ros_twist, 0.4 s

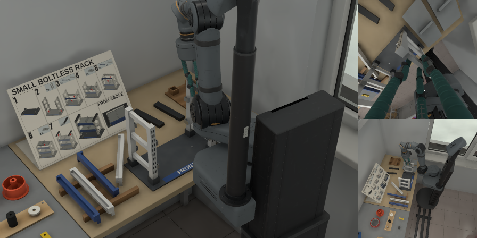R 396 -6 230, -23 -4 -97, 13 -99 1, 35. Base. Camera -937 861 1311, 69 -40 -60, -51 -86 -1

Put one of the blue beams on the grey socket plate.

twist: {linear: {x: -0.001, y: 0.001, z: 0.055}, angular: {x: 0.00, y: 0.00, z: 0.01}}
gripper: {position: 0.051}
cmd_vel: {linear: {x: 0.000, y: 0.000}, angular: {z: 0.000}}
